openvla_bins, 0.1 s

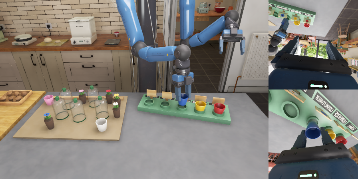R 249 36 919, 11 93 34, 90 -24 36, 50. L 525 -206 974, -15 95 -29, 97 9 -23, 94. Base. Camera 1487, -4 -87 -50

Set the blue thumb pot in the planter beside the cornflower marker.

128 129 129 128 128 127 124 128 128 128 128 128 128 255 128 128 128
